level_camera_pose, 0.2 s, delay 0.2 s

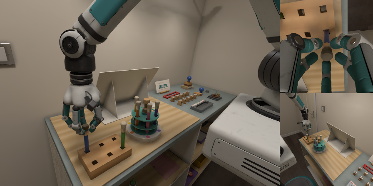R -158 271 376, 0 100 0, -94 0 35, 32, tips 0 -24 147, 23 -8 146, 14 20 147, -14 20 147, -23 -7 146. Base. Camera 420, 3 35 94, 100 -8 0
R461568344500600500406500535032t500500500i500500500m500500500r500500500l500500500 B500500500

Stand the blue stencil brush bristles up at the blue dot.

R461568344500600500406500535021t500506500i496501500m496495500r503496500l505501500
